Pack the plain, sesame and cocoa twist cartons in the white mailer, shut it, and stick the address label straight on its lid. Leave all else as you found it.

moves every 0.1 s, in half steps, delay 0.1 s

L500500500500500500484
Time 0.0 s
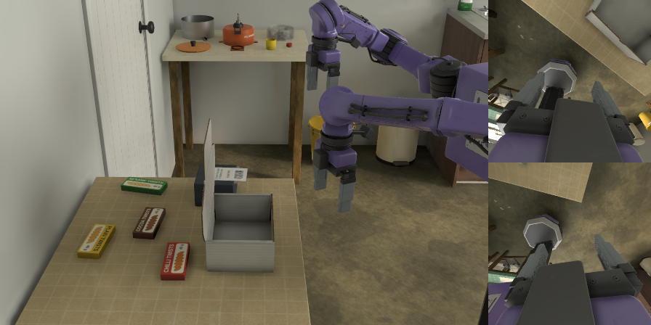C527 R549633609500600500462500592094e605613661 L545660514500600500462500592094e611594463

L509496486502496500500
L522490463504492500500
L539480434508484500500
L555472409512478501500
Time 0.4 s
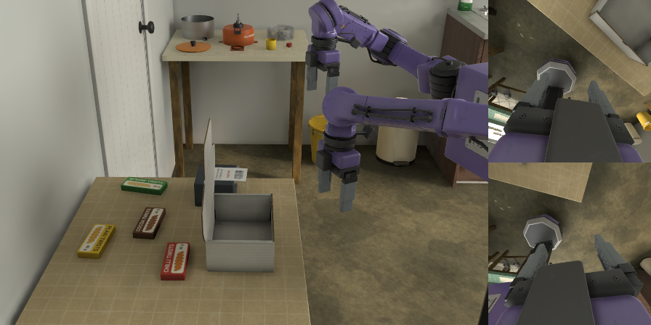C527 R549634609500600500462500592094e605613661 L547659510500600501459499591078e612593460

L565468393514474503500
L570466387514474501500
L570466385514474501500
L570466385514472501500
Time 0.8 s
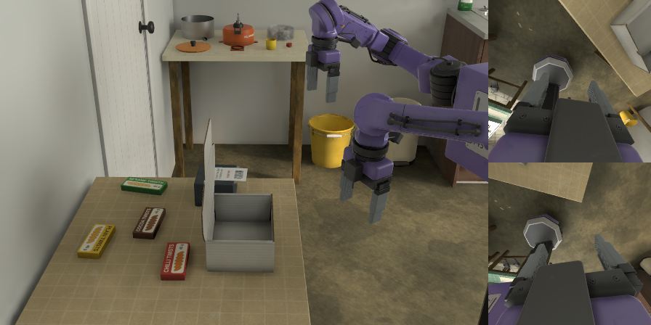C527 R549633609500600500462500592094e605613661 L558653492497600509446491584078e624590439

L570468385514472501500
L570468385512472501500
L570468385512472499500
L568466385512472499500
